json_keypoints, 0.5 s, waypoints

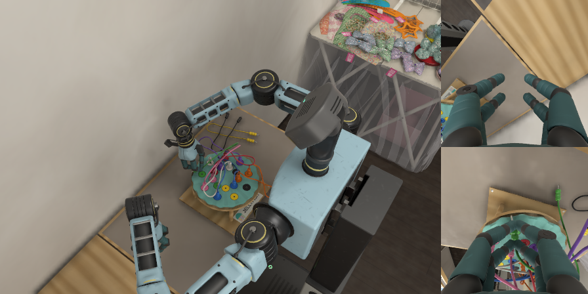R 469 -4 154, -20 -6 -98, 29 -96 0, 0, tips 19 -2 131, 19 7 133, -19 5 131, -19 -5 132. L 363 338 230, 0 0 -100, 68 73 0, 30, tips 18 23 131, 19 -23 131, -19 -23 131, -19 23 131. Base. Camera -99 628 1360, 36 -50 -79, -81 -59 0
{"right": {"points": [493.0, 3.3, 271.8, 466.2, 5.4, 154.5, 472.0, -13.8, 154.5], "thumb": [18.9, -1.8, 130.6], "index": [18.6, 6.6, 132.9], "middle": [-18.6, 5.1, 131.3], "ring": [-18.6, -5.2, 131.6]}, "left": {"points": [362.8, 337.7, 349.9, 379.6, 355.8, 229.9, 345.8, 319.5, 230.0], "thumb": [18.3, 22.8, 131.0], "index": [18.6, -22.9, 130.9], "middle": [-18.6, -23.3, 130.8], "ring": [-18.6, 23.2, 131.4]}, "base": [0.0, 0.0, 0.000]}

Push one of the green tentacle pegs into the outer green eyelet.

{"right": {"points": [511.9, 8.4, 277.4, 463.1, 4.3, 167.4, 468.9, -14.9, 167.4], "thumb": [19.0, 24.2, 112.6], "index": [18.6, -35.4, 98.9], "middle": [-18.6, -32.9, 101.3], "ring": [-18.6, 32.8, 100.6]}, "left": {"points": [363.0, 337.7, 349.9, 379.8, 355.9, 229.9, 345.9, 319.6, 229.9], "thumb": [18.3, 22.9, 131.0], "index": [18.6, -23.1, 130.9], "middle": [-18.6, -23.4, 130.7], "ring": [-18.6, 23.3, 131.3]}, "base": [0.0, 0.1, 0.000]}
